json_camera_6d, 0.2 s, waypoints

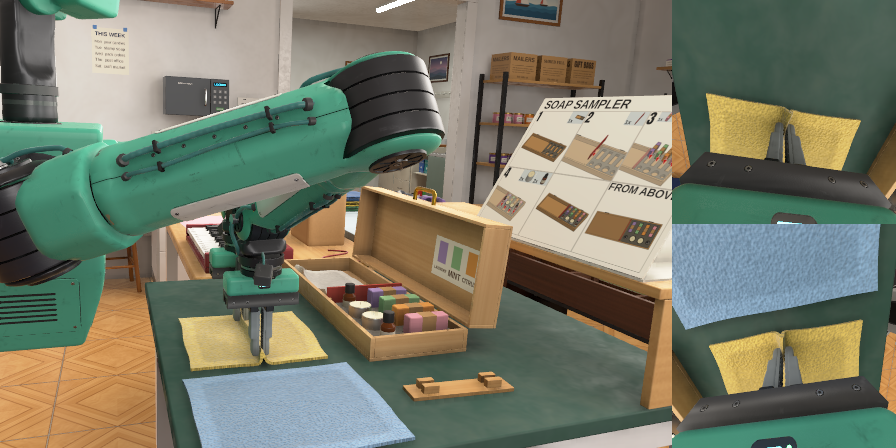R -121 194 938, -4 98 18, -94 2 -33, 5. L -176 165 1091, -4 98 17, 94 -1 33, 4. Base. Camera 379, 5 -98 -17
{"right": {"position": [-0.121, 0.194, 0.938], "rotation": [0.327, 0.187, -0.926, -0.944, 0.022, -0.329], "gripper": 0.005}, "left": {"position": [-0.176, 0.165, 1.091], "rotation": [-0.324, -0.173, 0.930, 0.945, -0.013, 0.327], "gripper": 0.004}, "base": [0.000, 0.000, 0.000]}

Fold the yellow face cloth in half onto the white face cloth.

{"right": {"position": [-0.118, 0.178, 0.936], "rotation": [0.343, 0.187, -0.921, -0.938, 0.024, -0.345], "gripper": 0.003}, "left": {"position": [-0.177, 0.148, 1.087], "rotation": [-0.341, -0.172, 0.924, 0.939, -0.015, 0.343], "gripper": 0.002}, "base": [0.000, 0.000, 0.000]}
